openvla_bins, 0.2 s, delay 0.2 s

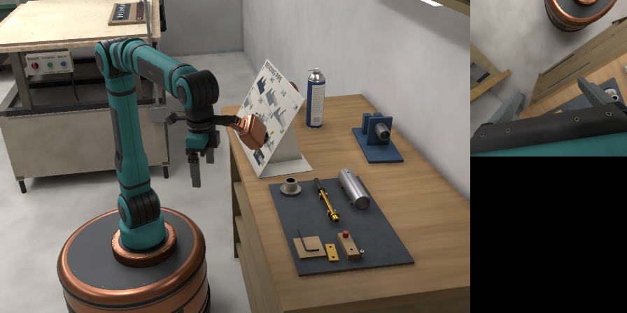R -82 36 1272, 3 87 49, 24 -48 84, 110. Base. Camera 863, -3 -87 -49

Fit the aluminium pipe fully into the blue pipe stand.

128 128 128 128 128 128 255 157 100 146
